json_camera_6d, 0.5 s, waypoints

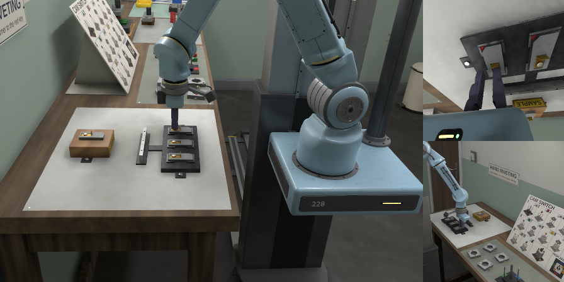R -95 -46 1072, -5 88 48, 7 48 -87, 16. Camera 510, 5 -88 -48
{"arm": {"position": [-0.095, -0.046, 1.072], "rotation": [0.996, 0.007, 0.087, 0.073, 0.481, -0.874], "gripper": 0.016}}

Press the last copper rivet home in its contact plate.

{"arm": {"position": [-0.080, -0.079, 1.015], "rotation": [0.997, 0.009, 0.078, 0.064, 0.482, -0.874], "gripper": 0.050}}
